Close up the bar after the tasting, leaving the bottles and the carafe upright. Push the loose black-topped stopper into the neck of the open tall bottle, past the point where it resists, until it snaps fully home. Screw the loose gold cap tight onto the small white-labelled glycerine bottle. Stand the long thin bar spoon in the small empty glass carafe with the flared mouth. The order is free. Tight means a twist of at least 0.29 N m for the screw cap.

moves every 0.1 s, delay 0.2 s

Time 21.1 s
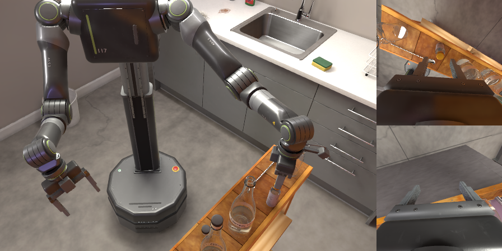C545 R415716380536592486573481565101e380689456 L568702392500600500465500406056e542659460

hold
L498506502500500500493
L497514501500500500490
L497516500
L498514500
L498511501
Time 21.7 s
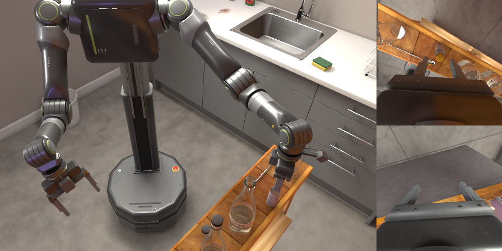C545 R415716380536592486573481565101e380689456 L568706391500600501465500406056e541660460

L498509503
L498504503
L498500503
hold
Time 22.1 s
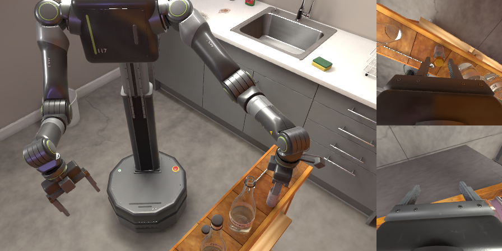C545 R415716380536592486573481565101e380689456 L568711391500600501465500406046e540662459

L498498502499500499460
L498498502499500499460
L498499503500499500460
L499499503500499500460
